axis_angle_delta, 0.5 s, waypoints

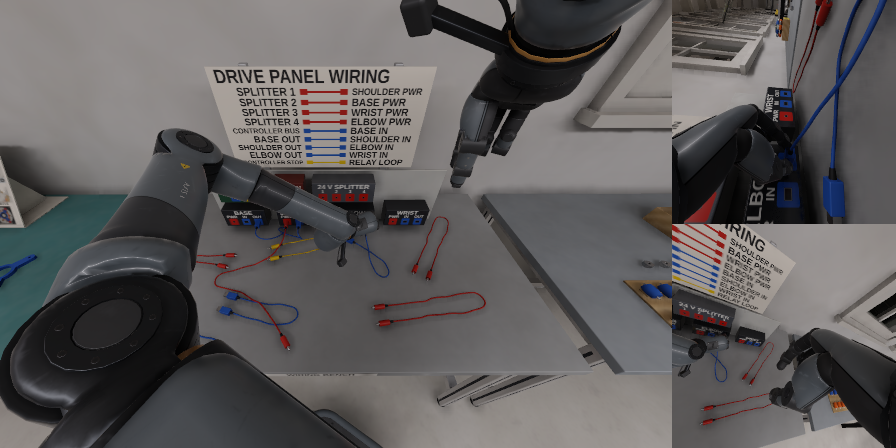R 437 26 444, 0 0 -100, 100 0 0, 16, tips 17 24 124, 26 69 125, 6 44 75, -13 40 67. L 661 229 50, 70 31 -64, -59 76 -28, 2, tips 12 -32 123, 24 -58 125, 6 -45 63, -14 -43 57. Base. Head 30 44. Camera 121 41 597, 63 35 -70, 49 -87 0

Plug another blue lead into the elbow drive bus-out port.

right position: 0.0 -0.1 0.0; gripper: 1.6; thumb: 0.0 0.0 0.0; index: 0.0 0.0 0.0; middle: 0.0 0.0 0.0; ring: 0.0 0.0 0.0
left position: 0.1 -0.1 0.0; rotation: 0.86 -0.08 -0.51 0.3; gripper: 1.2; thumb: 0.3 0.7 0.0; index: 0.0 -0.7 0.0; middle: 0.0 0.1 0.6; ring: 0.0 0.1 0.5
base: 0.0 0.0 0.0
